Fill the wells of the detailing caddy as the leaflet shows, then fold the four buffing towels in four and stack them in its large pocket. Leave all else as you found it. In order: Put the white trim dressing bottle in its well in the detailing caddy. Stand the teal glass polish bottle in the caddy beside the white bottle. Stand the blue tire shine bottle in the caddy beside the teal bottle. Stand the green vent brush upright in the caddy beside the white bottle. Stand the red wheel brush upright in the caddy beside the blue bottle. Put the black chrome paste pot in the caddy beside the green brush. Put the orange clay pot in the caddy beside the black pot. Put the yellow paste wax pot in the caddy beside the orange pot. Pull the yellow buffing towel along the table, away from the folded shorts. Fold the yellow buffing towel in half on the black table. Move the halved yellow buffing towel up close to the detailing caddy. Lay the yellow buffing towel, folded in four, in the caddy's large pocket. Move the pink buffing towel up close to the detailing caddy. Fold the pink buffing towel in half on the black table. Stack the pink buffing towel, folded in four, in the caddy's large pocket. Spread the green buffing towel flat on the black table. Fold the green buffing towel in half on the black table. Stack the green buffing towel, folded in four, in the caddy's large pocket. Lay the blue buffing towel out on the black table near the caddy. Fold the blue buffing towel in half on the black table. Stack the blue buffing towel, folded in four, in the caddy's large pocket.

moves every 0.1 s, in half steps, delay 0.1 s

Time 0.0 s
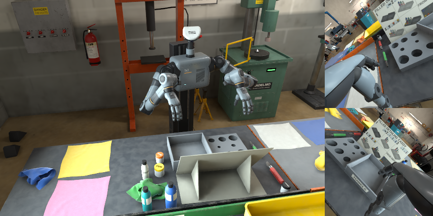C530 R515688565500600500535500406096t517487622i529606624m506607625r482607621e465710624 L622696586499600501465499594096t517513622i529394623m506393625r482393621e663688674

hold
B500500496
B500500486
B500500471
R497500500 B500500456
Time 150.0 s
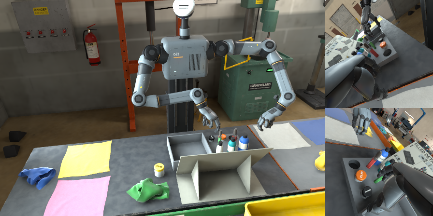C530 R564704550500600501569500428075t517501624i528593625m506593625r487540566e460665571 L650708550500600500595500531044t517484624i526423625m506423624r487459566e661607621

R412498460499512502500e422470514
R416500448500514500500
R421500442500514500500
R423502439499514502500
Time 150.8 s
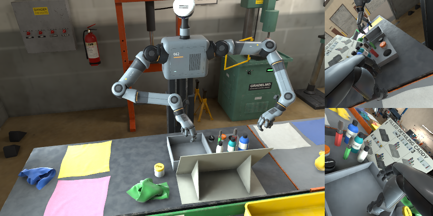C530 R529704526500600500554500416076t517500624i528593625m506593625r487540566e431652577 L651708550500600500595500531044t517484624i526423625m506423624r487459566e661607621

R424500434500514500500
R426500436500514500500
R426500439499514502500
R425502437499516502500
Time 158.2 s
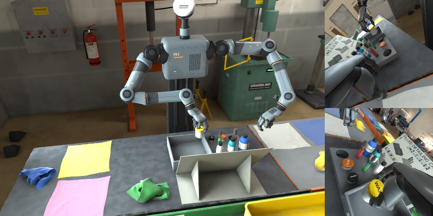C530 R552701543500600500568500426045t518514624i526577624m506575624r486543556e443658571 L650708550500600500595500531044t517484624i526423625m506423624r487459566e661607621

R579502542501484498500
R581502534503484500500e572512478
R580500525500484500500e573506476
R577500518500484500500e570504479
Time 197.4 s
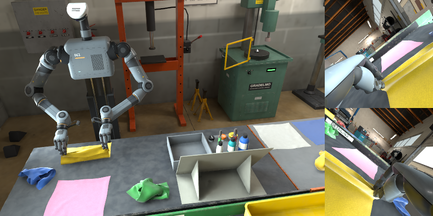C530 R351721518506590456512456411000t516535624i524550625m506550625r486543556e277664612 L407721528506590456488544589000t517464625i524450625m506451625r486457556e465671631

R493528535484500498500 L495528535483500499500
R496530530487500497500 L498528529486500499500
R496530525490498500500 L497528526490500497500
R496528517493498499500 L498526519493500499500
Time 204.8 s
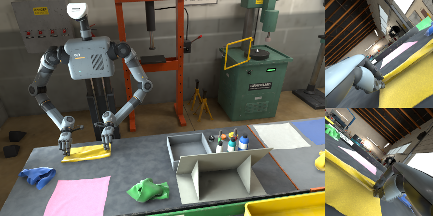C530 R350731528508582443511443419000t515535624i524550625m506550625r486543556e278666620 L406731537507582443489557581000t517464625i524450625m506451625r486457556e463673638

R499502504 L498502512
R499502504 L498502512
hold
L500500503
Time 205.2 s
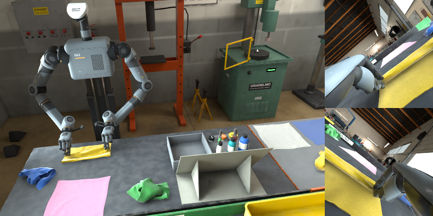C530 R350732529508582443511443419000t515535624i524550625m506550624r486543556e278666621 L405732539508582443489557581000t517464625i524450625m506451625r486457556e463673639

hold
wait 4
Rt504529488i499485494m500490494 Lt503470487i499514493m500511493
Rt503517493i500496498m500499497r500499503 Lt502483493i500503498m500501497r500501503
Rt502497498i501513501m500515500r500500506 Lt500503498i501487501m500485500r500500506
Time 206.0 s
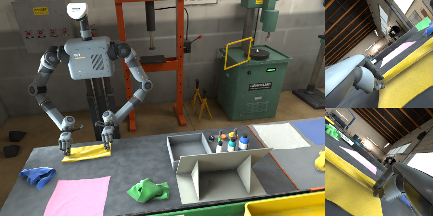C530 R350732529508582443511443419000t515535624i524550625m506550624r486543556e278666621 L405732540508582443489557581000t517464625i524450625m506451625r486457556e463673639

Rt501486499i502518500m500520500r500498509 Lt500515499i502481501m500478500r500500507
Rt501481500i502521500m500522501r500498507 Lt500519500i502478499m500477501r500501506
Rt500485501i501515499m500513501r500499505 Lt500515501i501485499m500486500r500501505
Rt500489501m500505500r500500502 Li501494499m500495500r500502504
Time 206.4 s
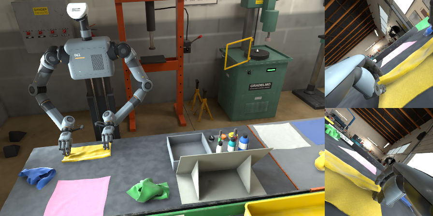C530 R349731528508582443511443419025t517528622i525569625m506571624r487540565e278666621 L406732540508582443489557581030t517475623i526430625m506429625r487459564e463673639

Rt500490501i500502500r500500501 Lr500501502
Rt499489501 Lt499505500m500501500
Rt499488501
Rt499488502 Lt499505500
Rt499487502 Lt500505501
Rt499487502 Lt500505501
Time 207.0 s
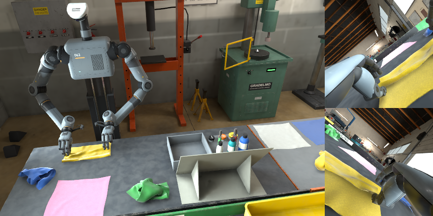C530 R349731528508582443511443419032t517524622i526573625m506573624r487540567e278666621 L405731540508582443489557581035t517478623i526427624m506427624r487460567e464673639

Rt499486502 Lt500506501
hold
R499508504t499486501 L499504502
R497508510t499485501 L498504506
R496508517500500500500t499485501 L498502516t499506501
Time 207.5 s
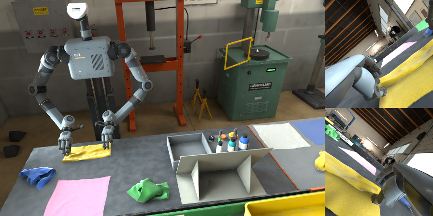C530 R349731529508582443511443419033t517523623i526573625m506573624r487540567e278666621 L405731540507582443489557581035t517478623i526427624m506427624r487460567e464673640

R496506530t499485501 L495500529t499507501
R495504542t499485501 L494498539
R494502546t499485500 L495496545
R494496546 L493490543e513492523
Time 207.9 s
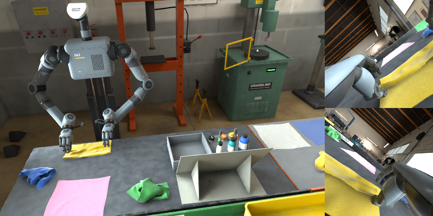C530 R348730535508582443511442419037t517520624i526573625m506573624r487540567e276664624 L405731547508582443489557581039t516482624i526427624m506427624r487460567e464672643

R493482543 L492476542t500502500
R497466539t500492500 L496462537t500497500
R498450532t500503500 L495452532t501495499
R498448524t501511500 L497448523
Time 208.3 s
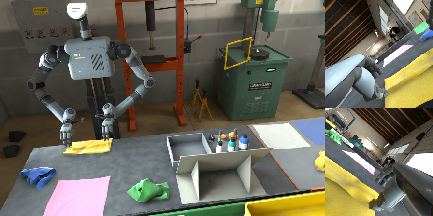C530 R347724544508582443511443419049t516508624i526573625m506573624r487540567e272661630 L403724555507582443489557581040t516484624i526427624m506427624r487460567e467670649

R499462514t501512500 L499462514
R499478507 L499478507t500499500
R499490502 L500490503
R500498500
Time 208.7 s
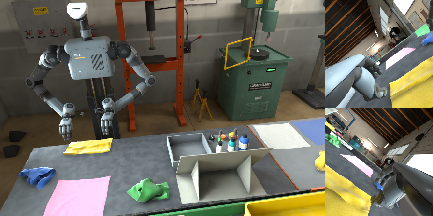C530 R347717547508582443511443419037t517519624i526573625m506573624r487540567e269657634 L403717558507582443489557581037t517480623i526427624m506427624r487460567e469668653

hold
hold
R500502500504500501500t500498500i500503500m500503501 L498502499504500501500t500503500i500497500m500497500
R500504497512500502500 L498504496510500500500
R501506493519500502500m500502500 L497508490519500502500
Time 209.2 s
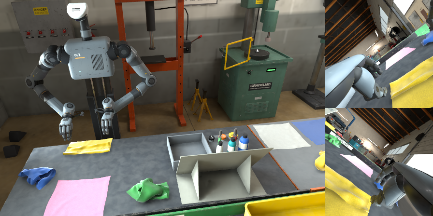C530 R347717547507583444511444418037t517520624i526573625m506574624r487540567e269657634 L403717558507583444489556582037t517480623i526426624m506426624r487460567e469668653

R501508493526500503500e500502490 L498510486527500504500e494506488
R501510493530500504500e499502482 L498510486532500505500e492506484
R502512491532500505500 L498512486533500503500e491508483
R503512490532500505500 L498514486535500505500e487508477
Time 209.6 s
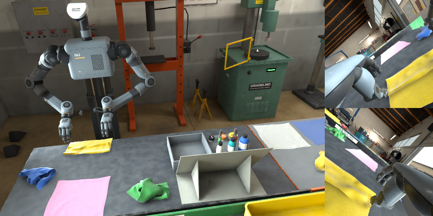C530 R347719546506592460512460409041t517518624i526576625m506576625r487540567e269657632 L402719556505592461487540591042t517482623i526424625m506424624r487460567e468670651

R503514493533500506500 L497514488535500505500e490508471
R502516491533500506500 L497516488535500505500
R501520493532500505500 L498520486532500505500
R502524494527500504500 L496524489525500504500
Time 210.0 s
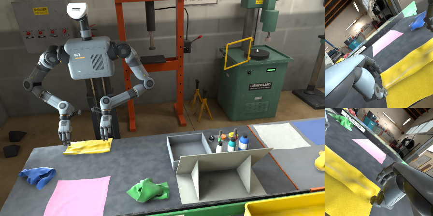C530 R347723545502599484514484402041t517518624i526576625m506576625r487540567e269658624 L402723554502599486487515598042t517482623i526424625m506424624r487460567e466671645

R501526496520502503500 L498526493519500502500
R500524497512502502500 L500526497
R500522500 L500524500503500500500
R502520501 L499520502
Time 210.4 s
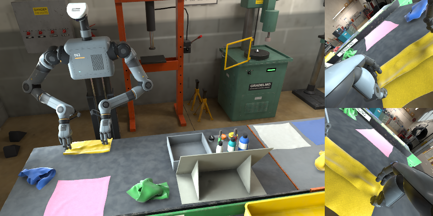C530 R347729545500600500513500401041t517518624i526576625m506576625r487540567e271660618 L401729553500600500487500599042t517482623i526424625m506424624r487460567e463673641

R502520501 L500518500
R500514500 L500516500
R498508499 L500510500
R500504500 L500504500
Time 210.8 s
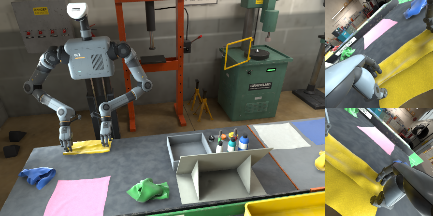C530 R347733545500600500513500401041t517518624i526576625m506576625r487540567e272661619 L401733553500600500487500599042t517482623i526424625m506424624r487460567e462673641

hold
L502500501
hold
hold
